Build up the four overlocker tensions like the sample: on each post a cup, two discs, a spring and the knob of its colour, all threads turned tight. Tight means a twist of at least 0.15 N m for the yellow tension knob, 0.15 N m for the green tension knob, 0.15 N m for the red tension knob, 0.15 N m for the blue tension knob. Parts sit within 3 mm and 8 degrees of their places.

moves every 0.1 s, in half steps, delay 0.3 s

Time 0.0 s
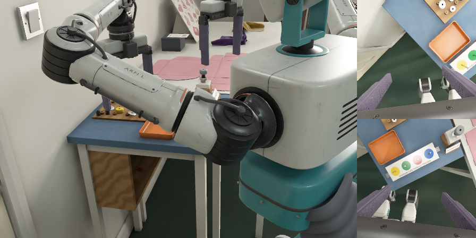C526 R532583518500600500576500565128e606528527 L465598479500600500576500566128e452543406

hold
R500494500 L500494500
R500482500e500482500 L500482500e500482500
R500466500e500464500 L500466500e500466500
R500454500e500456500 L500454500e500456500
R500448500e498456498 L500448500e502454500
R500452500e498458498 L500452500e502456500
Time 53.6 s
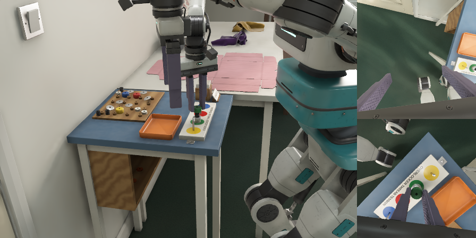C526 R513625518500600500405500469028e526521582 L496578440500600500488500599128e550523389

hold
R500504500500500500510
R500504500500500500507
hold
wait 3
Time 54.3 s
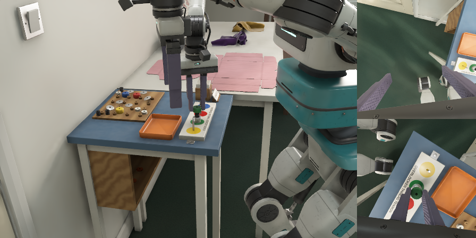C526 R513625518500600500401500486028e526520581 L496578440500600500488500599128e550523389

R502500500500476500500
R500500500500432500500
R500500500500402500500
R500500500500394500500
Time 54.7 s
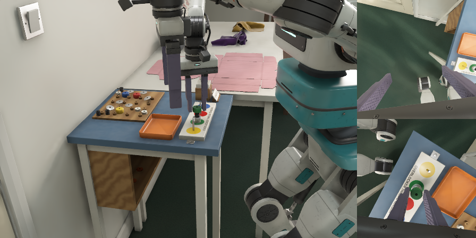C526 R513625518500600500401500486035e526520581 L496578440500600500488500599128e550523389

R500500500500394500500
R500500500500394500500
R500500500500392500500e498510506
R500500500500392500500
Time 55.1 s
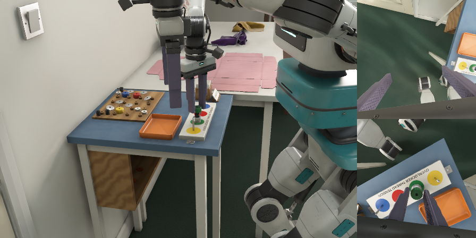C526 R513625518500600500429500429035e525524583 L496578440500600500488500599128e550523389

R500500500500392500500
R500500500500392500500e498512506
R500500500500394500500
R500500500500394500500
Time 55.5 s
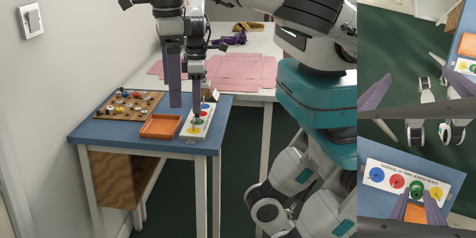C526 R513625518500600500504500400035e525527585 L496578440500600500488500599128e550523389

R500500500500392500500e500508504
R500500500500392500500
R500500500500392500500
R500500500500392498500e498508504
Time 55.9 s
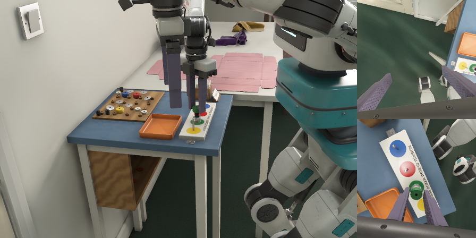C526 R513625517500600500576500434035e524530586 L496578440500600500488500599128e550523389

R500502500500394498500
R500500500500394500500
R500500500500392500500
R500500500500392500500e500502502
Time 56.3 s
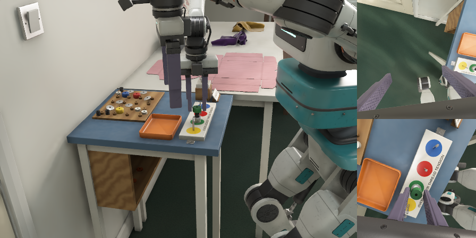C526 R513625518500600500599500512035e524532587 L496578440500600500488500599128e550523389

R500500500500392500500
R500500500500392500500
R500500500500394500500
R500500500500394500500e500502502
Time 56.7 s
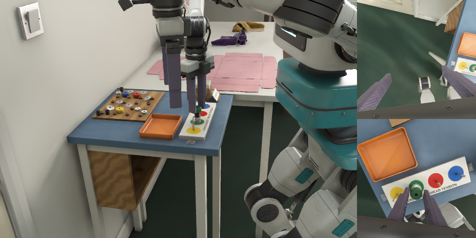C526 R513625518500600500551500586035e524534588 L496578440500600500488500599128e550523389

R500500500500392500500
R500500500500392500500
R500500500500394500500
R500500500500394500500e500504502
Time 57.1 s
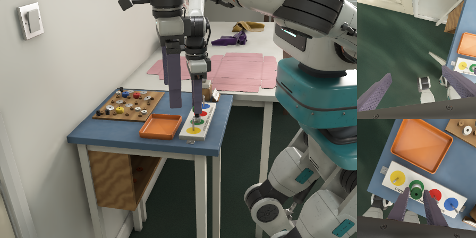C526 R513625518500600500482500598035e524536589 L496578440500600500488500599128e550523389

R500500500500416500500
R498500500500460500500
hold
hold
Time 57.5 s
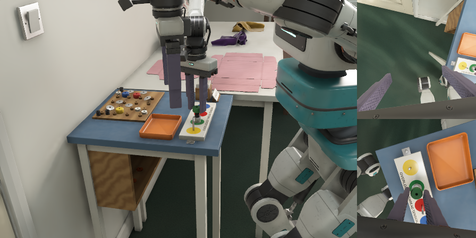C526 R513625518500600500416500554035e524538589 L496578440500600500488500599128e550523389

R500500498500500502486
hold
hold
hold
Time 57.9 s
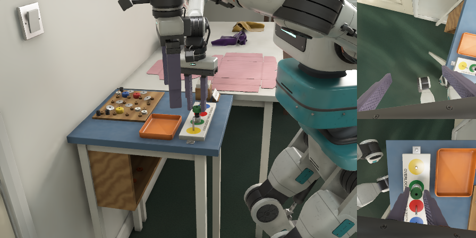C526 R513625518500600500407500538035e524538589 L496578440500600500488500599128e550523389

hold
hold
hold
R500500502500500500492
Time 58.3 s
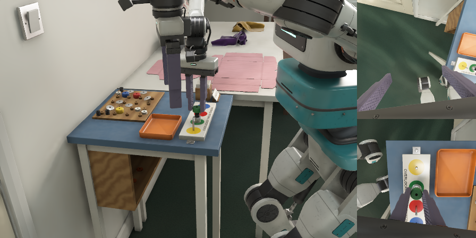C526 R513625517500600500407500538028e524538589 L496578440500600500488500599128e550523389

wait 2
R500500500500546500500
R500500500500592498500e500492496
R500500500500606498500
R500500500500606500500
R502500500500608500500
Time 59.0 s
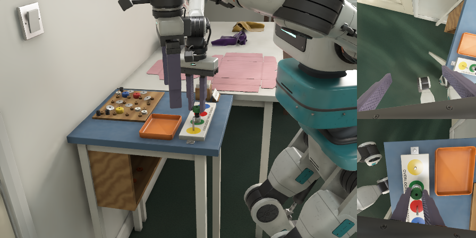C526 R513625517499600500414500550028e524538589 L496578440500600500488500599128e550523389

R502500500500608500500e500490496
R502500500500606500500
R502500500500606500500
R502500500498608500500e502492496
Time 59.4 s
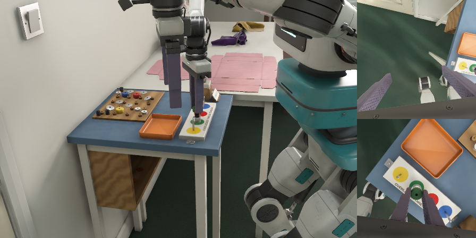C526 R513625517500600500488500599028e524536588 L496578440500600500488500599128e550523389

R500500500498608500500
R500500500500606500500
R500500500500606500500e502488496
R500500500500608500500
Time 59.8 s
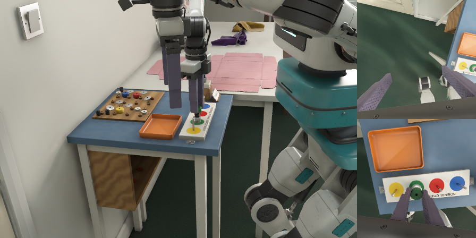C526 R513625517500600500564500577028e524534588 L496578440500600500488500599128e550523389

R500500500500608500500
R500500500500606502500e502488498
R500500500500606502500
R500500500500608500500
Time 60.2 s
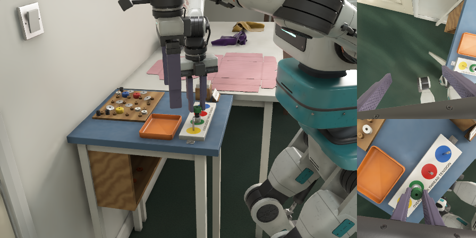C526 R513625518500600500600500505028e524532587 L496578440500600500488500599128e550523389

R500500500500608500500e502486494
R500500500500606502500
R500500500500606500500
R500500500500608500500
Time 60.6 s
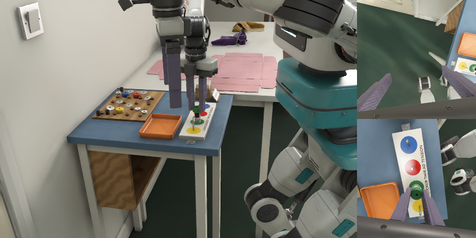C526 R513625517500600500572500431028e524530586 L496578440500600500488500599128e550523389

R500500500500608500500e502484490
R500500500500606500500
R500500500500606500500
R500500500500608500500
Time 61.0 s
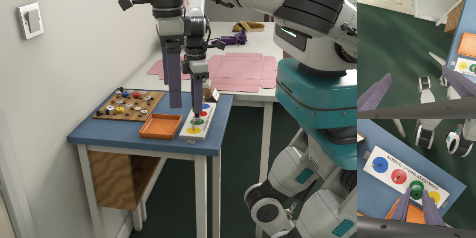C526 R513625517500600500509500400028e525528586 L496578440500600500488500599128e550523389

R500500500500608500500e504480488
R500500502500606500500
R500500502500600500500
R500500502500562500500
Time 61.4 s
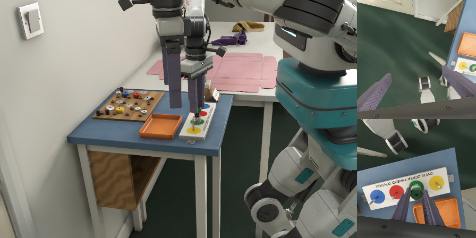C526 R513625517500600500433500425028e525525584 L496578440500600500488500599128e550523389

R500500502500522500500
hold
hold
R500500502500498500510
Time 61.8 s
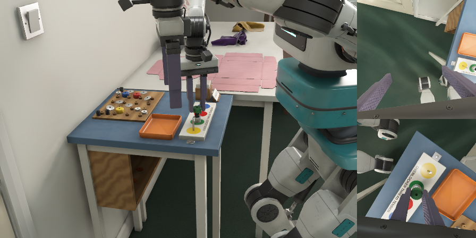C526 R513625517500600500401500483028e526522582 L496578440500600500488500599128e550523389

R500500502500498500507
hold
hold
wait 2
R500500498500492500500
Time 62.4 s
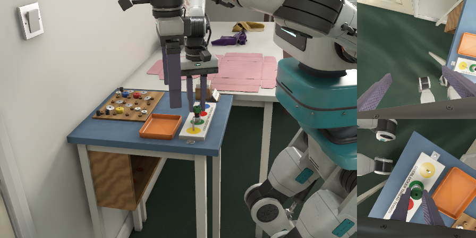C526 R513625517500600500401499485028e526521582 L496578440500600500488500599128e550523389

R500500498500454500500
R500500500500414500500
R500500500500396500500e498512506
R500500500500392500500
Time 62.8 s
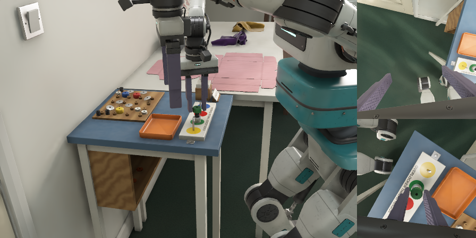C526 R513625518500600500402500483035e526522582 L496578440500600500488500599128e550523389

R500500500500392500500
R500500502500392500500
R500500500500392500500e498510504
R500500500500394500500
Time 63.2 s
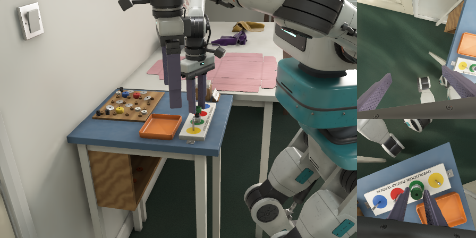C526 R513625517500600500439500421035e525525584 L496578440500600500488500599128e550523389

R500500500500394500500
R500500500500392500500
R500500500500392500500e498508502
R500500498500392500500
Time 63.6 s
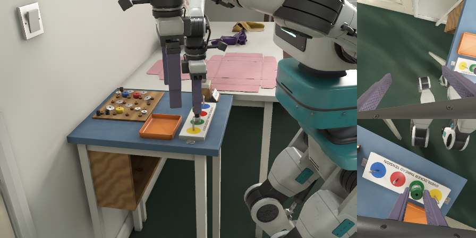C526 R513625518500600500516500401035e525528585 L496578440500600500488500599128e550523389

R500500500500392500500
R500500502500394500500e500510506
R500500500500394500500
R500500500500392500500
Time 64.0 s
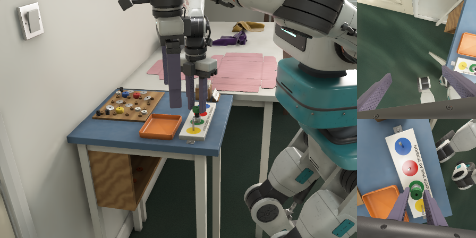C526 R513625517500600500583500445035e524530586 L496578440500600500488500599128e550523389

R500500500500392500500e500504506
R500500500500392500500
R500500500500392500500
R500502500500394498500
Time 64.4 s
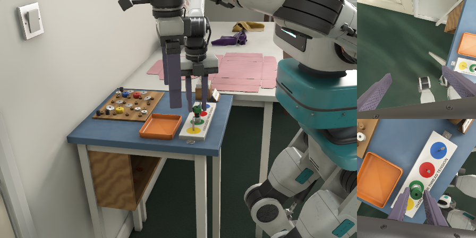C526 R513625518500600500597500523035e524533588 L496578440500600500488500599128e550523389

R500500500500394500500e500504502
R500500500500392500500
R500500500500392500500
R500500500500394500500e498508498
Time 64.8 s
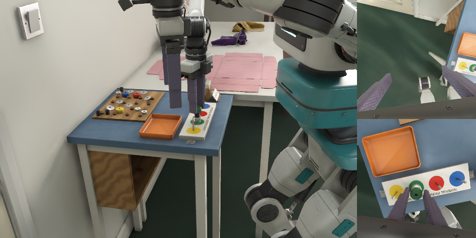C526 R513625518500600500549500587035e524535588 L496578440500600500488500599128e550523389

R500500500500394500500
R500500500500392500500e500502502
R500500500500392500500
R500500500500400502500
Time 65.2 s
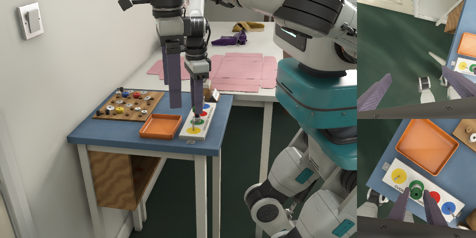C526 R513625518500600500470500595035e524537589 L496578440500600500488500599128e550523389

R500500500500438502500
R500500500
hold
R500500500500500500486
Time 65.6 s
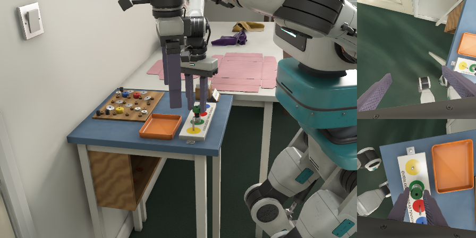C526 R513625518500600500410500544035e524538589 L496578440500600500488500599128e550523389

hold
hold
hold
hold
hold
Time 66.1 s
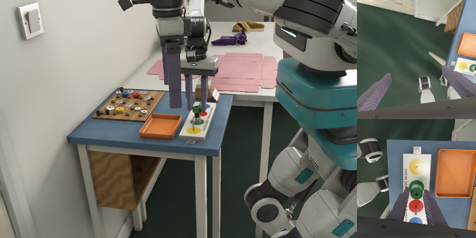C526 R513625518500600500407500536035e524538590 L496578440500600500488500599128e550523389

hold
R500500500500500500492
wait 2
R500500500500546500500e500492496
R500500500500592498500
R500500500500606498500
R500500500500606500500e500492496
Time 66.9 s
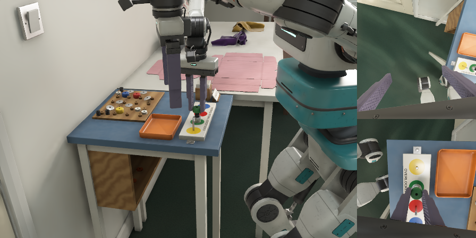C526 R513625518500600500408500540027e524537589 L496578440500600500488500599128e550523389

R500500500500608500500
R500500500500608500500
R500500500500606500500e502490500
R500500500500606500500
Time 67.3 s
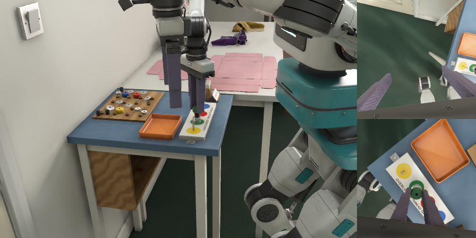C526 R513625517500600500466500594027e524536589 L496578440500600500488500599128e550523389

R500500500500608500500
R500500500500608500500e502488500
R500500502500608500500
R500500502500608500500
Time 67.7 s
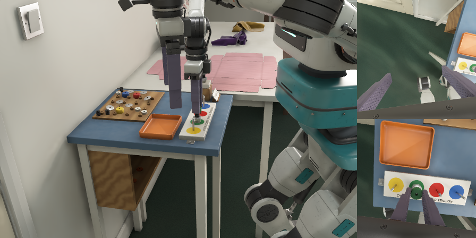C526 R513625517500600500536500593027e524535588 L496578440500600500488500599128e550523389

R500500502500608500500
R500500502500606500500e502488498
R500500502500606500500
R500500502500608500500
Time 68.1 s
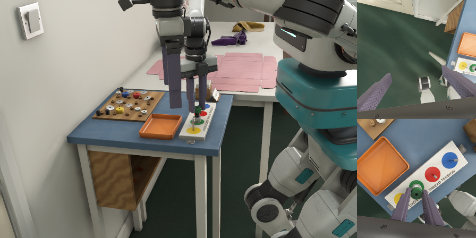C526 R513626517500600500593500537027e524533587 L496578440500600500488500599128e550523389

R500500502500608500500e502490496
R500500502500608500500
R502500502500608500500
R502500502500608500500e504484494
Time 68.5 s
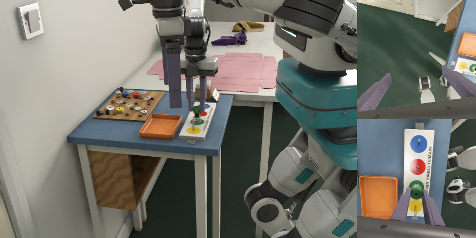C526 R513626517500600500590500457027e524531587 L496578440500600500488500599128e550523389

R502500502500606500500
R502500500500606500500
R502500500500608500500
R502500500500608500500
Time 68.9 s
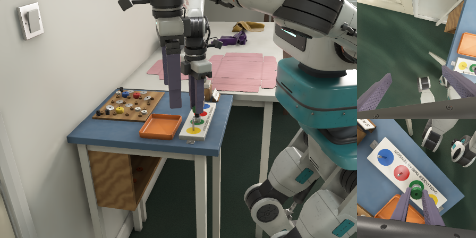C526 R513626517500600500530500405027e524529586 L496578440500600500488500599128e550523389

R502500500500608500500e504482490
R502500500500608500500
R502500500500606500500
R502500500500598500500
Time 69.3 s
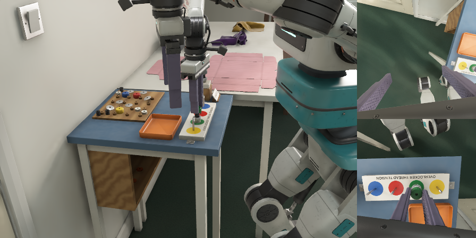C526 R513626517500600500450500413027e525526585 L496578440500600500488500599128e550523389

R500500500500562500500
R500500500500522500500
hold
hold
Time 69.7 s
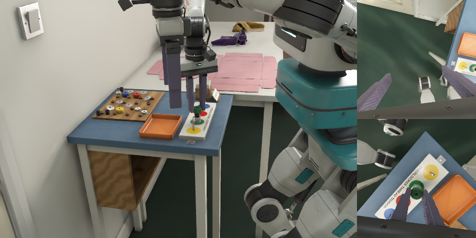C526 R513626518500600500403500474027e526523583 L496578440500600500488500599128e550523389

R500500500500500500510
R500500500500500500507
hold
hold
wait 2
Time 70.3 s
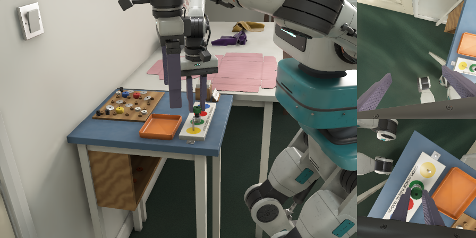C526 R513626518500600500401500484027e526523583 L496578440500600500488500599128e550523389

R500500500500492500500
R500500500500454500500
R500500500500414500500e498506502
R500500500500396500500
R500500500500392500500
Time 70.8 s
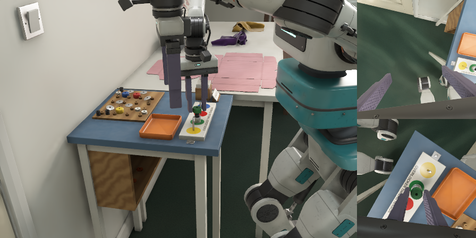C526 R513626518500600500402500482034e526523583 L496578440500600500488500599128e550523389

R500500500500392500500
R500500500500394500500
R500500500500394502500e498508504
R500502500500392500500
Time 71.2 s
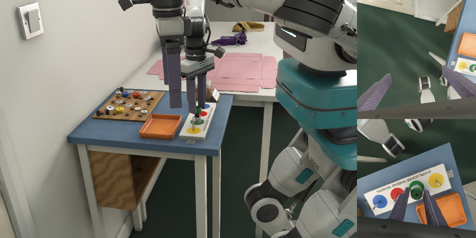C526 R513626518500600500439500421034e525525584 L496578440500600500488500599128e550523389

R500500500500392500500
R498500500500394500500
R500500500500392500500e500508504
R500500500500392500500
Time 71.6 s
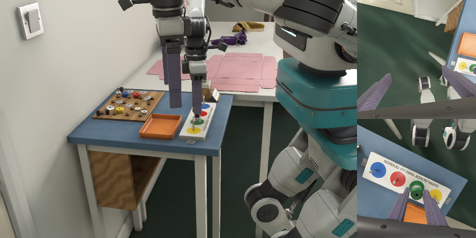C526 R513626518500600500517500401034e524528585 L496578440500600500488500599128e550523389

R500500500500394500500
R500500500500392500500e498510502
R500500500500392498500
R500500500500394500500
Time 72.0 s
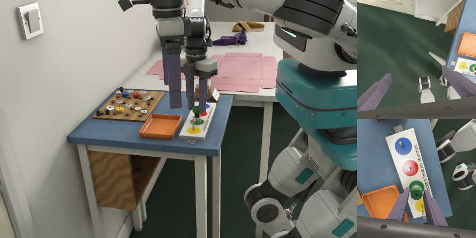C526 R513626518500600500584500445034e524531587 L496578440500600500488500599128e550523389

R500500500500394500500e500504504
R502500500500392500500
R500500500500392500500
R500502500500392500500e498508498
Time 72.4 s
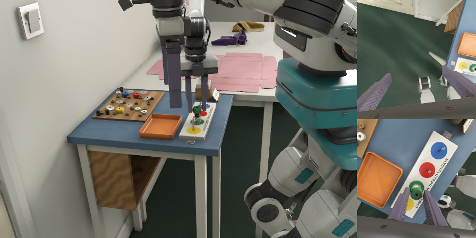C526 R513626518500600500594500533034e524534588 L496578440500600500488500599128e550523389

R500500500500392500500
R500500500500392500500
R500500500500394500500
R500500500500394500500e500502500
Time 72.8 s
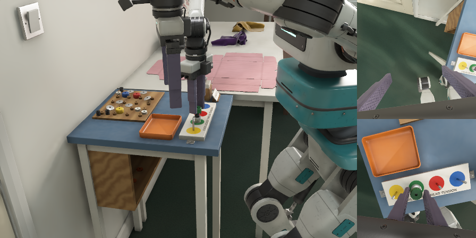C526 R513626518500600500539500592034e524535588 L496578440500600500488500599128e550523389

R500500500502392500500
R500500500502392500500
R500500500500392500500e500504502
R500500500500400500500
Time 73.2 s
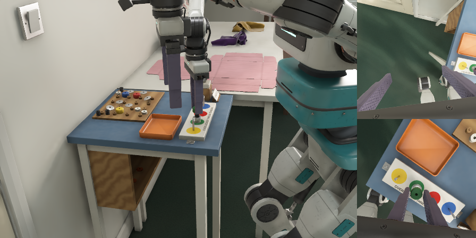C526 R513626518500600500469500595034e524537589 L496578440500600500488500599128e550523389

R500500500500440500500
R500500500500480500500
hold
R500500500500500500486
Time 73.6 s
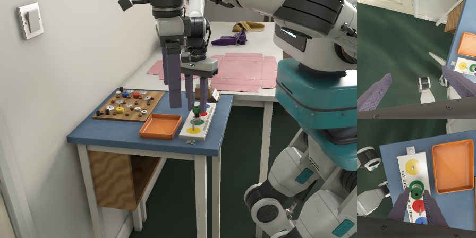C526 R513626518500600500410500544034e523538589 L496578440500600500488500599128e550523389

hold
hold
hold
hold
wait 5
